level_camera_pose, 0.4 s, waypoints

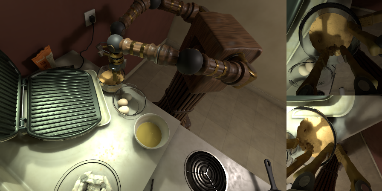R -73 622 593, -12 95 -28, -20 25 95, 4. L -35 598 514, 4 100 6, 17 -7 98, 33. Camera 1595, 15 82 55, 98 -18 0
R482656398488595472480525595004 L491650378504600506517493598033

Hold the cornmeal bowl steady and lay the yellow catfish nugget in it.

R481656398488595472481526595000 L489641379504600506518493598033
